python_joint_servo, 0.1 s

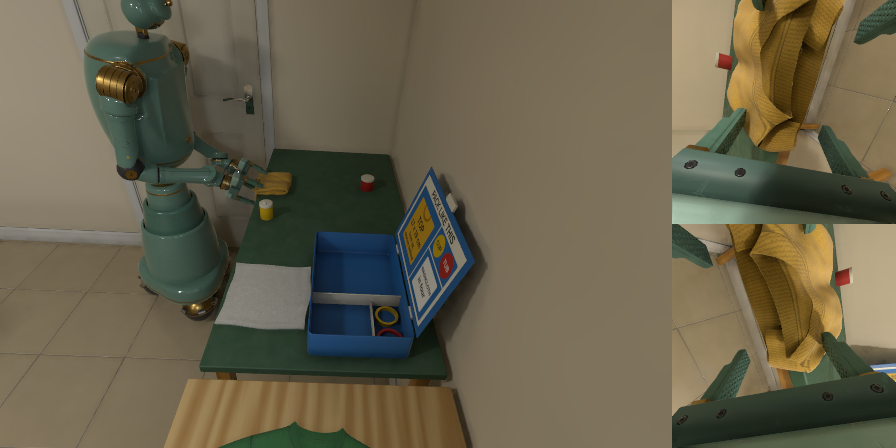R joints -9 0 -27 91 114 28 147, 432 -76 746, 89 11 -44, 45 -2 89, 92. L joints -6 -2 -32 87 107 32 152, 431 42 746, 89 -11 -44, -44 -2 -90, 92. Torso joints 357. Base. Camera 755 -1423 1597, 2 80 -59, 100 1 5
right.servo_j([-0.150, 0.003, -0.473, 1.581, 1.994, 0.486, 2.557])
right.gripper.move(0.092)
left.servo_j([-0.107, -0.026, -0.561, 1.521, 1.864, 0.566, 2.651])
left.gripper.move(0.092)
torso.move(0.357)
base.move(0.000, 0.000, 0.000)

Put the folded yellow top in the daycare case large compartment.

right.servo_j([-0.129, -0.002, -0.461, 1.561, 1.988, 0.464, 2.580])
left.servo_j([-0.087, -0.030, -0.551, 1.500, 1.839, 0.545, 2.687])
